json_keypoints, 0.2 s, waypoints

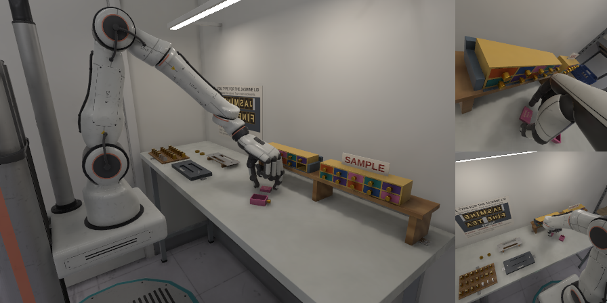R 550 -151 26, 2 -2 -100, 53 -85 2, 28, tips 21 32 177, 22 102 178, 9 62 105, -14 57 93, -31 56 84. Base. Camera -42 -792 405, 53 80 -28, 82 -57 -4
{"arm": {"points": [548.0, -148.4, 146.4, 537.3, -129.9, 25.8, 562.9, -171.1, 27.0], "thumb": [21.1, 31.9, 176.5], "index": [21.7, 101.6, 178.3], "middle": [9.0, 61.7, 105.0], "ring": [-13.6, 56.8, 93.3], "little": [-30.6, 55.5, 84.3]}, "base": [0.0, 0.0, 0.000]}

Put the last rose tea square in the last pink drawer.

{"arm": {"points": [546.6, -149.5, 140.4, 538.2, -131.8, 19.9, 561.3, -169.8, 21.0], "thumb": [21.1, 33.9, 176.5], "index": [21.6, 99.4, 178.3], "middle": [8.7, 62.3, 104.9], "little": [-30.5, 55.6, 84.3]}, "base": [0.6, -0.5, 0.000]}
